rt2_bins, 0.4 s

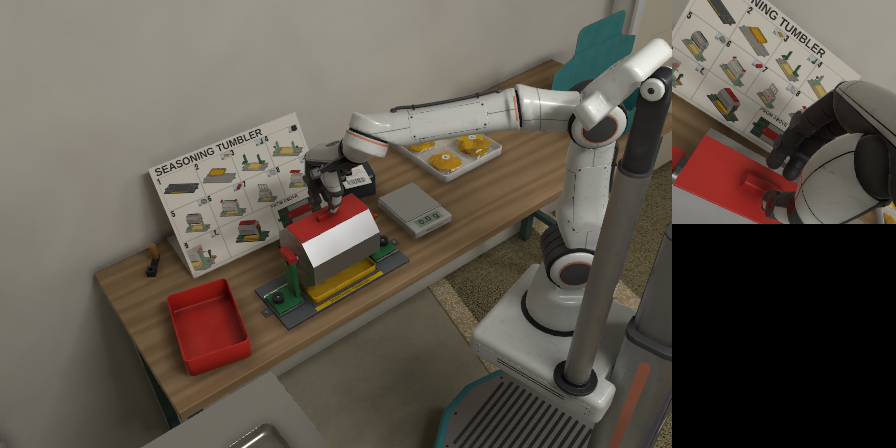R 546 247 252, 6 0 -100, 96 -28 5, 22, tips 21 45 177, 34 88 178, 8 87 178, -14 58 92, -30 56 84. Base. Camera -299 1076 1218, 53 -53 -66, -75 -66 -7

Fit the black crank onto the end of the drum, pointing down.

0 128 128 142 128 128 128 214 128 128 128 128 128 128 128 128 128 128 128 128 128 128 128 128 128 128
